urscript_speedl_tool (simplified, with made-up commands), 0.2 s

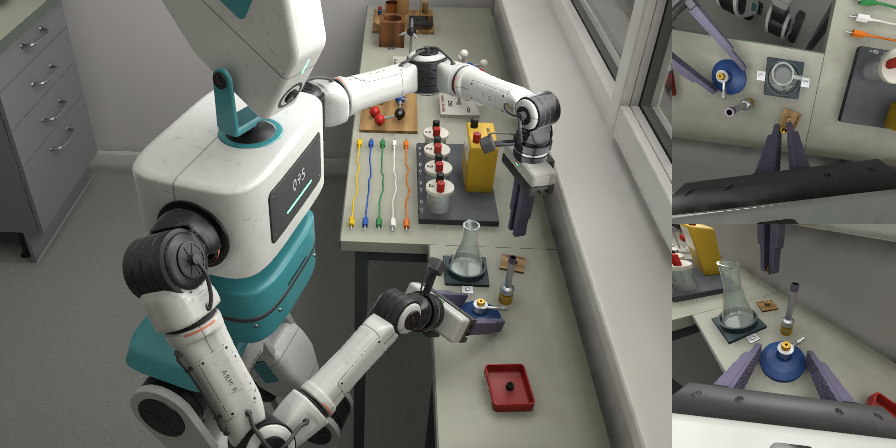R 265 951 994, 66 52 54, 63 0 -78, 82. L 354 856 1137, 0 100 0, -21 0 98, 11. Base. Camera 967, -1 60 80, 100 1 0

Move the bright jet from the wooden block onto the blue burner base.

right: speedl(in_tool([0.000, 0.000, 0.000, 0.00, 0.00, 0.00]), a=5)
right: rq_move(112)
left: speedl(in_tool([0.110, -0.114, -0.126, 0.00, 0.00, 0.00]), a=5)
left: rq_move(255)
set_base([0.000, 0.000, 0.00])
